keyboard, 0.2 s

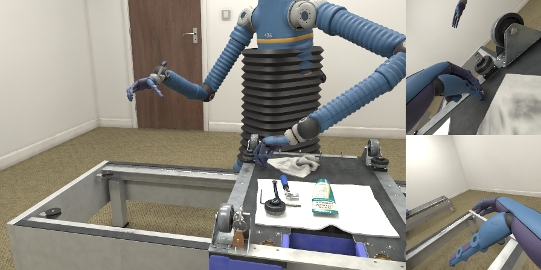R -267 239 1581, 22 47 -85, -95 -9 -29, 116, tips 15 -27 139, 23 111 142, 6 111 142, -11 111 137. L 241 499 1341, -35 93 9, 90 36 -23, 3, tips 15 -32 144, 24 -49 142, 6 -50 142, -9 -33 66. Camera 517, -1 27 96, 100 2 0

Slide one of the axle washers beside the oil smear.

L> a1 r1
